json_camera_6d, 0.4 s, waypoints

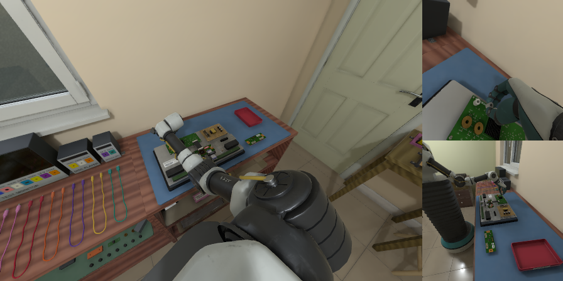R -241 -12 862, 0 70 72, -51 -62 60, 5, tips 15 37 124, 24 58 125, 6 56 125, -10 42 56, -22 42 51. Base. Head -46 46. Camera 713, 1 -69 -72
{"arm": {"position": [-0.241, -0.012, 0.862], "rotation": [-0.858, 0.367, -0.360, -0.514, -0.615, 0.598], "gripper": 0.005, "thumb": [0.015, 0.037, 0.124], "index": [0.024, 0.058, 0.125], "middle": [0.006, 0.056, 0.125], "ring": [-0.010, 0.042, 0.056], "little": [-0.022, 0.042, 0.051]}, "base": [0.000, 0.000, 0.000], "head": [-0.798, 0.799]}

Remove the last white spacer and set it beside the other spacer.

{"arm": {"position": [-0.240, 0.002, 0.877], "rotation": [-0.859, 0.365, -0.359, -0.512, -0.620, 0.595], "gripper": 0.000, "thumb": [0.016, 0.048, 0.121], "index": [0.022, 0.053, 0.124], "middle": [0.006, 0.051, 0.123], "ring": [-0.010, 0.043, 0.056], "little": [-0.021, 0.042, 0.051]}, "base": [0.000, 0.000, 0.000], "head": [-0.797, 0.799]}
